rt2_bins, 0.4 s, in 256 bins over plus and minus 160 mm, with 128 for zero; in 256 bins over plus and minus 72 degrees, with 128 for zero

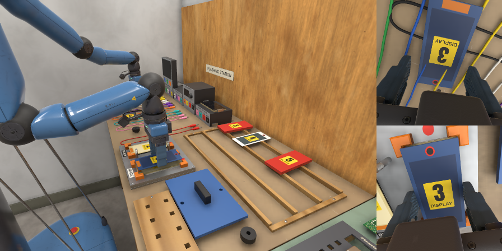R 407 -255 37, 0 0 -100, -12 -99 0, 65. L 591 479 24, 0 0 -100, 11 -99 0, 78. Base. Camera 195 -800 405, 46 78 -42, 85 -52 -2

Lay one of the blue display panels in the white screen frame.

0 128 128 125 128 128 128 92 128 128 128 128 128 128 43 128 128 128
